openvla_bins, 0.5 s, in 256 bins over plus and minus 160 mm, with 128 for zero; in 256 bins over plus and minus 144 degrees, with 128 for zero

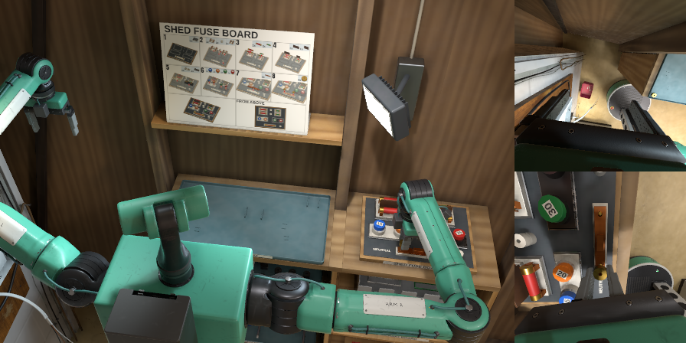R 433 208 1673, 2 72 69, 0 69 -72, 22. L -588 -124 1652, 2 72 69, 99 9 -12, 110. Base. Camera 1387, -2 -72 -69

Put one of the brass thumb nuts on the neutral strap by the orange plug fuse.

127 129 129 128 128 128 1 128 128 128 128 128 128 255 128 128 128
